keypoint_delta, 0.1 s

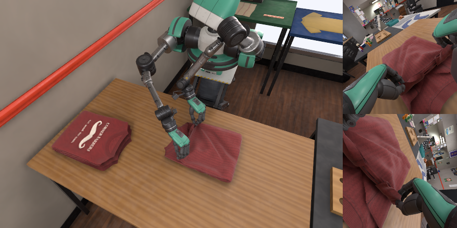R 13 891 550, -17 91 -37, 92 1 -40, 0, tips 15 43 123, 21 58 126, 4 58 126, -12 52 122, -28 54 109. L 104 888 747, -8 98 -18, -82 4 57, 0, tips 19 -44 123, 22 -59 127, 4 -56 126, -12 -49 122, -28 -51 109. Base. Camera 1746, -2 74 67, 100 3 0

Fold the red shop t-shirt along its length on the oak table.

R494507503503500499495500503t502512496i499491497m500495498r500500500l500500500 L494508504495500502503499497t498489496i499513496m501505498r500500500l500500500 B500500500
